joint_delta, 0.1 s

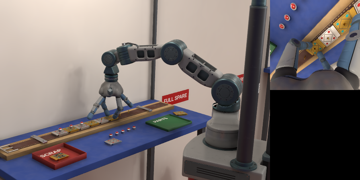R joints 74 -81 52 55 1 72 23, 616 -101 44, 0 0 -100, 96 -29 0, 28, tips 0 -24 155, 126 0 136, 0 23 154, -126 0 136. Torso joints 554. Base. Camera -378 1567 703, 45 -85 -27, -88 -47 2

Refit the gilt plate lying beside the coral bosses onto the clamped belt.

R494504486499502514499525t500485502i499500501m500513502r501500501 B500500500
